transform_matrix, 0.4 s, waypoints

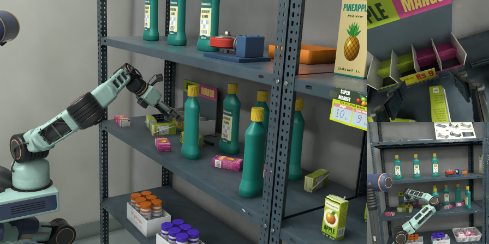R 595 -50 72, 76 -2 -65, -2 -100 0, 93. Base. Camera -351 -1632 532, 52 82 -25, 85 -53 3
matrix: 0.650 -0.022 0.759 0.595 -0.014 -1.000 -0.016 -0.050 0.759 -0.001 -0.651 0.072; gripper: 0.093
base: 0.000 0.000 0.000

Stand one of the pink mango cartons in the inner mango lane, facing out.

matrix: 0.756 -0.200 0.623 0.522 -0.174 -0.979 -0.103 -0.138 0.631 -0.031 -0.775 0.079; gripper: 0.105
